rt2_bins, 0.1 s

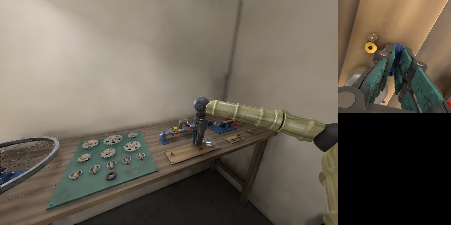R 687 -315 41, 1 1 -100, 94 33 1, 12. Base. Head -12 19. Camera 142 -21 436, 92 -20 -33, -21 -98 0

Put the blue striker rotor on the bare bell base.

0 130 131 139 128 128 128 236 128 128 128 128 128
